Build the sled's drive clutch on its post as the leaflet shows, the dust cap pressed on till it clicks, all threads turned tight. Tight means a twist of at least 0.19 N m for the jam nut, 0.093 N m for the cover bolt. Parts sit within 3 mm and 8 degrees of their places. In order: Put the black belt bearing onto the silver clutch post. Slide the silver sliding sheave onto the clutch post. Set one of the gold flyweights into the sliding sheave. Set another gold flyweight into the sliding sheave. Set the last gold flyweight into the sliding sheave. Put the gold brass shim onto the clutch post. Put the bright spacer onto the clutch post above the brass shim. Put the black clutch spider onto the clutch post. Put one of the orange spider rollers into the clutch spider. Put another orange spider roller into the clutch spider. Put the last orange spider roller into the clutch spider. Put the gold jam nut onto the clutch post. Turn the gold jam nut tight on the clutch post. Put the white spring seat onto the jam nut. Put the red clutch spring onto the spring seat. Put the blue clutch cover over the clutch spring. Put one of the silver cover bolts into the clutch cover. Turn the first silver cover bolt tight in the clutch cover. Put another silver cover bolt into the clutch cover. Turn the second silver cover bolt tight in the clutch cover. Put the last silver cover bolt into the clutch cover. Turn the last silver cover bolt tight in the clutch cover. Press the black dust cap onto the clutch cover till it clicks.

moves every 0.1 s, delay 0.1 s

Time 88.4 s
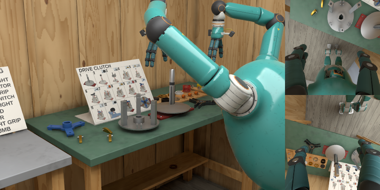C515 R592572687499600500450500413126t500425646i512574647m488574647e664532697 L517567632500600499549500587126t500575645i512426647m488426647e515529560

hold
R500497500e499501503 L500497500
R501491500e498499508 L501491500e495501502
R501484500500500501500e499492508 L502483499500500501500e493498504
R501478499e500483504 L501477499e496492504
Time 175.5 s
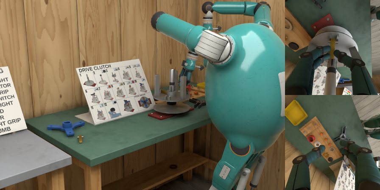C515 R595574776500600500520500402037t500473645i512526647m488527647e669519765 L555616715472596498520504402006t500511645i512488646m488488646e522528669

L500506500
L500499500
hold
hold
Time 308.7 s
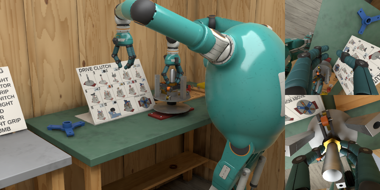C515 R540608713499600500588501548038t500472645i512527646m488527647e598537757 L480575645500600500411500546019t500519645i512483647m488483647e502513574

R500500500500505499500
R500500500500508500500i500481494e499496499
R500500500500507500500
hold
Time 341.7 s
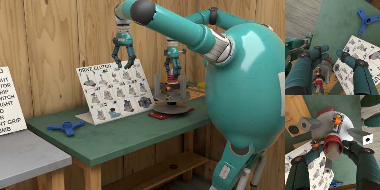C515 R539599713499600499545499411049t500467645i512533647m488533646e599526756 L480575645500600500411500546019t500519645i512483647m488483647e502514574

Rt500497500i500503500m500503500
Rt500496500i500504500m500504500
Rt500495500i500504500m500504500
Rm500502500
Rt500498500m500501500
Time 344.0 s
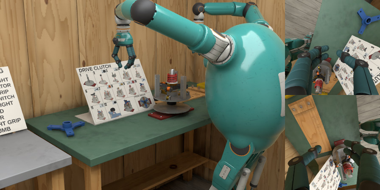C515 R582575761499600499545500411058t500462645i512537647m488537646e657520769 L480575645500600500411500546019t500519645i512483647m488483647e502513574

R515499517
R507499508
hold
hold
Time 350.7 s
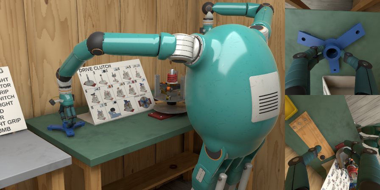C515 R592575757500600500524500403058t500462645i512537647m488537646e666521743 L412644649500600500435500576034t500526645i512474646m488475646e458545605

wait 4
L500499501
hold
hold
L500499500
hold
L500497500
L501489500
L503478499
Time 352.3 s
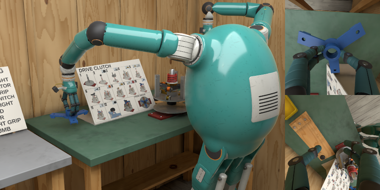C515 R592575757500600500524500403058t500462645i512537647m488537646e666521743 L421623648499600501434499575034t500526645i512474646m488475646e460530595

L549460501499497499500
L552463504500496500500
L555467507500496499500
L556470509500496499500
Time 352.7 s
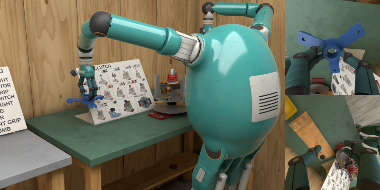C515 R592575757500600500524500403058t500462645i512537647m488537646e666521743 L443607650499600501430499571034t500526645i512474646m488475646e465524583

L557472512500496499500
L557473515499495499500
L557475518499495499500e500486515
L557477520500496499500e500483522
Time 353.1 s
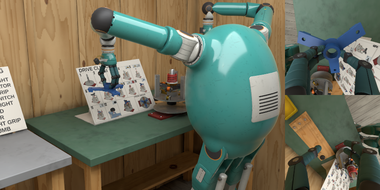C515 R592575757500600500524500403058t500462645i512537647m488537646e666521742 L468596656499600500425499566034t500526645i512474646m488475646e466519584

L557478523500496499500e501481530
L556480525499496499500e501481537
L555479528500496499500e505479542
L554481530500496499500e509478548
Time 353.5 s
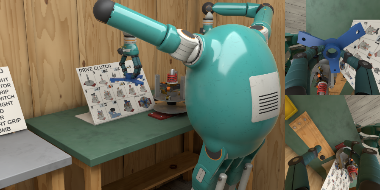C515 R592575757500600500524500403058t500462645i512537647m488537646e666521743 L492587667499600500421499561034t500526645i512474646m488475646e467511599

L553482532500496499500e514477551
L551485535500496499500e518480554
L549484538501496500500e524481554
L548488540500496500500e527485554
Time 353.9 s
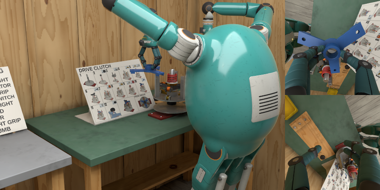C515 R592575757500600500524500403058t500462645i512537647m488537646e665521743 L514580683499600500417499556034t500526645i512474646m488475646e475501623

L546488543500496499500e532487552
L544492544500496499500e534493550
L539498544500496500500
L533501541501496500500
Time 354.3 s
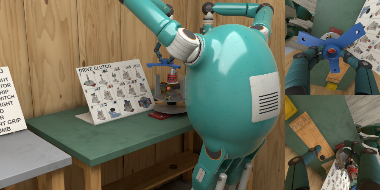C515 R592574757500600500524500403058t500462645i512537647m488537646e666521742 L534576702499600499414499551034t500526645i512474646m488475646e490498646

L522508529
L511511517501498499500
L503508507
L500502501501500500500
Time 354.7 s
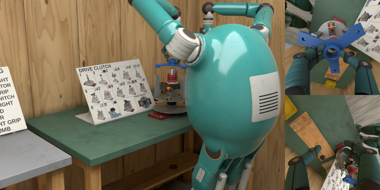C515 R592575757500600500524500403058t500462645i512537647m488537646e666521743 L540580711499600499412500548034t500526645i512474646m488475646e496501655

hold
hold
L498501502
L497503504
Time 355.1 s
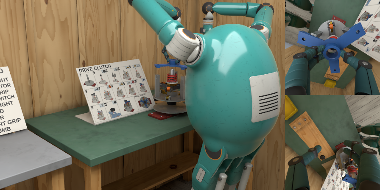C515 R592575757500600500524500403058t500462645i512537647m488537646e666521742 L540580711499600500412499548034t500526645i512474646m488475646e496501655

L498507503
L499512501
L500515500
L500515500
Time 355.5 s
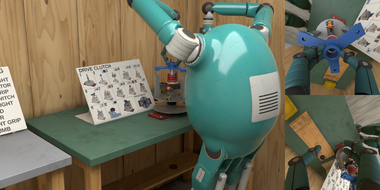C515 R592575757500600500524500403058t500462645i512537647m488537646e666521742 L539585712499600500412499548034t500526645i512474646m488475646e496503657

L500512500
L500509499
L500507500
L500507500t500482494i500516495m500514496
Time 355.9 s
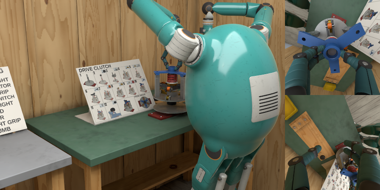C515 R592575757500600500524500403058t500462645i512537647m488537646e666521742 L539590712499600500413499548034t500526645i512474646m488475646e496505658

L500504500t500494499i500505499m500505499
Lt500501500i500499500m500499500
Lt500502500i500498500m500498500
Lt500503500i500497500m500497500
Lt500503500i500496500m500496500
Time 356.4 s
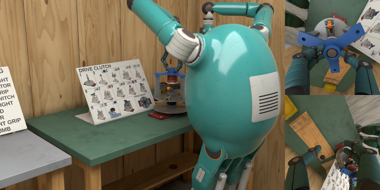C515 R592575757500600500524500403058t500462645i512537647m488537646e666521742 L539591712499600500413499548039t500529645i512472647m488473646e496506659

Lt500505500i500495500m500494500
hold
hold
Li500499500
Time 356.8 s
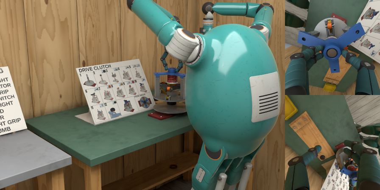C515 R592575757500600500524500403058t500462645i512537647m488537646e666521742 L539591712499600500413499548049t500534645i512467647m488467646e495506659

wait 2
L500492500
L499483500
L497477498
L491477494
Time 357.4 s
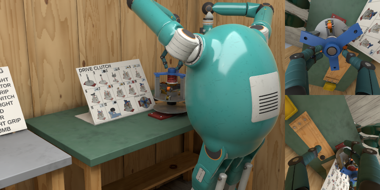C515 R592575757500600500524500403058t500462645i512537647m488537646e666521742 L539586712499600500412499548049t500534645i512467647m488467646e495503656

L478480487500501500500
L465485480500502500500
L455490476500503500500e472496463
L451492473499503500500
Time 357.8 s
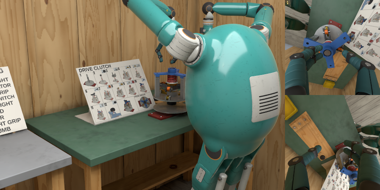C515 R592575757500600500524500403058t500462645i512537647m488537646e666521743 L528578705499600501414499550049t500534645i512467647m488467646e486501643

L450493472499503500500
L450494472500503500500
L450496472500503500500
L451496472499503500500
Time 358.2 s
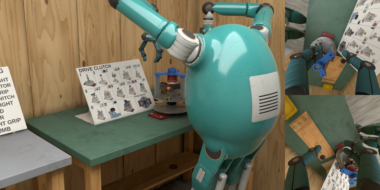C515 R592575757499600500524500403058t500462645i512537647m488537646e666521743 L505576693500600501416500554049t500534645i512467647m488467646e474504624

L454496474499502500500e487507461
L459497477500502500500e491506465
L470498483500502501500
L481500489
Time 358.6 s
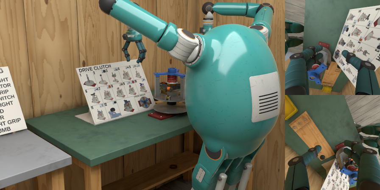C515 R592575757500600500524500403058t500462645i512537647m488537646e666521743 L487574682501600501418500557049t500534645i512467647m488467646e469507609

L491500496
hold
hold
L500499500
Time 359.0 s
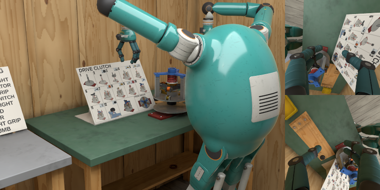C515 R592575757500600500524500403058t500462645i512537647m488537646e666521743 L483574680500600500418500558049t500534645i512467647m488467646e469508607

B500500501
B498496507
B494490519
B491484533
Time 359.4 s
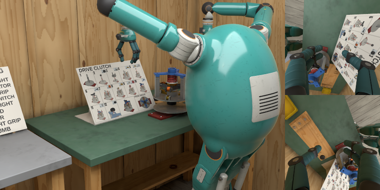C515 R591575757500600500525500403058t500462645i512537647m488537646e665521745 L483574678500600500417500556049t500534645i512467647m488467646e472508604

B487478545
B485473554
B483468562
B482466567
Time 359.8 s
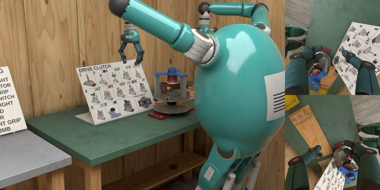C515 R585575757500600500539500408058t500462645i512537647m488537646e659521757 L490574664500600500410500544049t500534645i512467647m488467646e491508587

B481465570
B482465569
B483467565
B484471559
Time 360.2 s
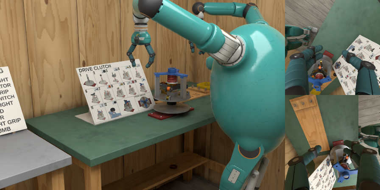C515 R576575757500600500558500418058t500462645i512537647m488537646e648521771 L503574645500600500403500524049t500534645i512467647m488467646e519508570

B486475550
B489480540
B493487527
B497494514
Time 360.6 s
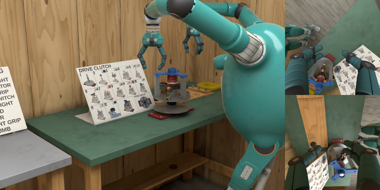C515 R571575755500600500569500427058t500462645i512537647m488537646e641521779 L514574634500600500400500510049t500534645i512467647m488467646e538508563

hold
hold
hold
hold
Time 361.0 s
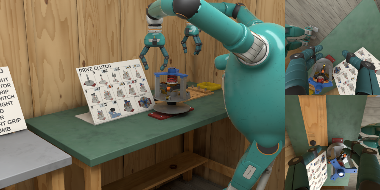C515 R569575755500600500570500428058t500462645i512537647m488537646e640521779 L514574633500600500400500508049t500534645i512467647m488467646e539508563

hold
hold
hold
Rt500499500m500501500
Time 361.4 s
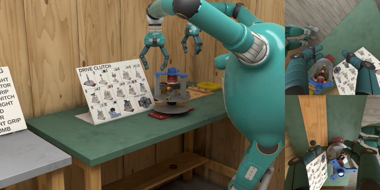C515 R569575755500600500570500428058t500462645i512537647m488537646e640521779 L514574633500600500400500508049t500534645i512467647m488467646e539507563

Rt500493502i500506502m500507502
Rt500485504i500519503m500516503
Rt500470502i500526502m500528502
Rt500472499i500526499m500527499
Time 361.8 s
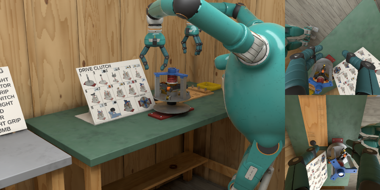C515 R569575755500600500570500428087t500447649i512552650m488551650e640521779 L514574633500600500400500508049t500534645i512467647m488467646e539507563

Ri500522497m500519498
Rt500488497m500513497
Rt500493498
Ri500502499
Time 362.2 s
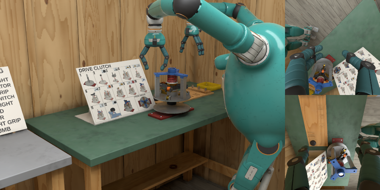C515 R569575755500600500570500428126t500425646i512574647m488573647e640521779 L514574633500600500400500508049t500534645i512467647m488467646e539507563

R501501501t500505500i500495500m500495500
R504507506500502500500t500513500i500488500m500488500
R508515514500504500500i500489500
R513526524500507500500t500510499i500490499m500490499
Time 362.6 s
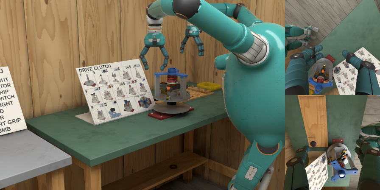C515 R571578758500600500568500426111t500435646i512564647m488563647e643522780 L514574633500600500400500508049t500534645i512467647m488467646e539507563

R518535531500509500500t500507499i500490499m500489499
R521541536500511500500t500506500i500489500m500489500
R522542538500511500500t500506500i500488500m500488500
R522543538500511500500t500506500i500488498m500487497
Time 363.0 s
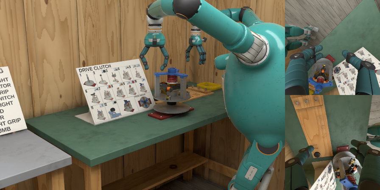C515 R580595773500600500555500417092t500443646i512552647m488551647e653527782 L514574633500600500400500508049t500534645i512467647m488467646e539508563

R522543538500512500500t500507500i500488495m500488494
R523543538500512501500t500508500i500488489m500487488
R522543539501511501500t500509500i500487486m500488487
R522543539501511500500t500509496i500489489m500489490
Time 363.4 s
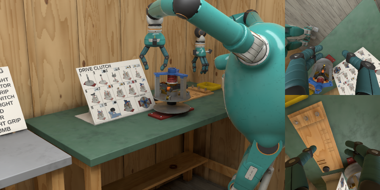C515 R590614790500600500540500408066t500451646i512535637m488534636e660532782 L514574633500600500400500508049t500534645i512467647m488467646e539508563

R522542537500511500500t500509492i500490494m500490495e499508502
R521540535500511500500t500509489i500490498m500491498
R518535532501509500500t500512487m500494499
R514526523501507500500t500511491m500494500
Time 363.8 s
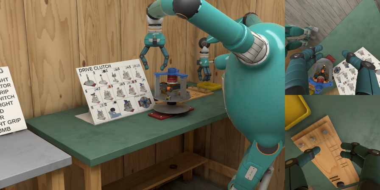C515 R599632806500600500525500403042t500464635i512524631m488524631e659536783 L514574633500600500400500508049t500534645i512467647m488467646e539507563

R508516514500504501500t500509495i500495500m500495500
R503507507500502500500t500506498
Rt500505500i500497500
Rt500508500
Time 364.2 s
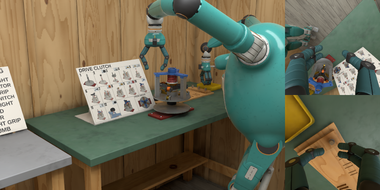C515 R601636810500600499521499402028t500474629i512519631m488519631e658538783 L514574633500600500400500508049t500534645i512467647m488467646e539507563

Rt500503499i500499499m500499499
R500501500t500503500i500499500m500499500
R502505501t500500499
R503509502501501501500t500502499i500497499m500497499
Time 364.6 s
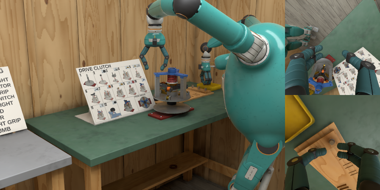C515 R601637810500600500521500402023t500478629i512518631m488518631e658538783 L514574633500600500400500508049t500534645i512467647m488467646e539507563

R503514503t500504500i500498500m500498500
R503517503t500503500i500498499m500498499
R501515501t500506498i500496498m500496498
R500510500t500501500i500499500m500499500
